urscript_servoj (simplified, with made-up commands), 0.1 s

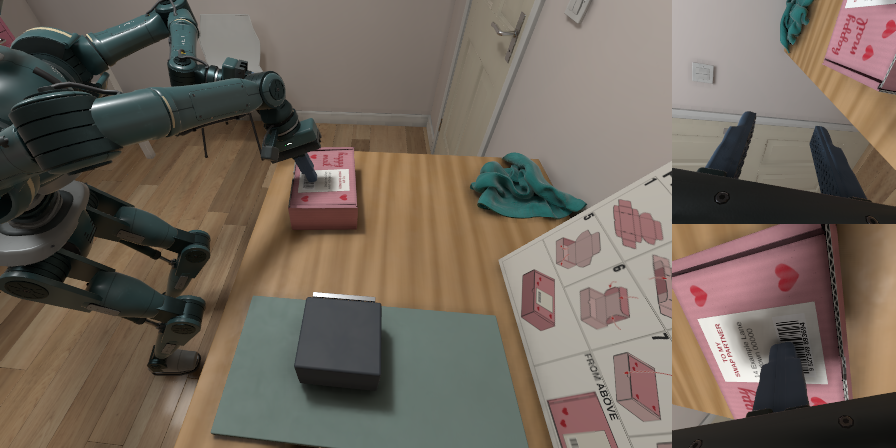R joints 114 22 -121 75 -80 66 -30, 616 -151 82, 33 -7 -94, -92 17 -34, 0. L joints 103 29 -100 116 22 -74 5, 564 29 185, 95 -17 -26, -26 4 -96, 50. Torso joints 308. Base. Camera 576 -717 539, 11 66 -74, 98 -18 -2
right: servoj([1.9958, 0.3789, -2.1113, 1.3082, -1.3899, 1.1561, -0.5237])
right: rq_move(255)
left: servoj([1.7898, 0.4998, -1.7505, 2.0238, 0.3781, -1.2865, 0.0852])
left: rq_move(139)
set_torso([0.308])
set_base([0.000, 0.000, 0.0000])

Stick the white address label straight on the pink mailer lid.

right: servoj([2.0093, 0.3769, -2.0988, 1.2952, -1.3714, 1.1850, -0.5421])
left: servoj([1.7906, 0.5002, -1.7499, 2.0246, 0.3792, -1.2868, 0.0847])
set_base([0.000, 0.000, 0.0003])
